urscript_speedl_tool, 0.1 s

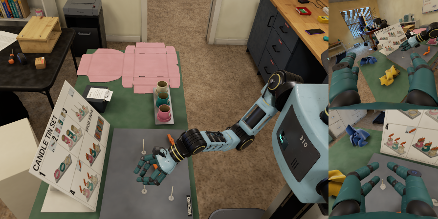R -41 797 480, -78 56 -28, -34 0 94, 16, tips 19 -16 131, 19 16 131, -19 16 131, -19 -16 131. L 171 634 174, -83 16 53, 55 24 80, 112, tips 19 66 131, 19 -66 131, -19 -66 131, -19 66 131. Base. Camera 920, 3 70 71, 100 -5 0

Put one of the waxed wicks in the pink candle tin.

speedl(in_tool([-0.023, -0.007, 0.012, 0.00, 0.00, 0.00]), a=5) # right
rq_move(219) # right
set_thumb([0.000, 0.000, 0.000]) # right
set_index([0.000, 0.000, 0.000]) # right
set_middle([0.000, 0.000, 0.000]) # right
set_ring([0.000, 0.000, 0.000]) # right
speedl(in_tool([0.000, 0.000, 0.000, 0.00, 0.00, 0.00]), a=5) # left
rq_move(0) # left
set_thumb([0.000, 0.000, 0.000]) # left
set_index([0.000, 0.000, 0.000]) # left
set_middle([0.000, 0.000, 0.000]) # left
set_ring([0.000, 0.000, 0.000]) # left
set_base([0.000, 0.000, 0.00])
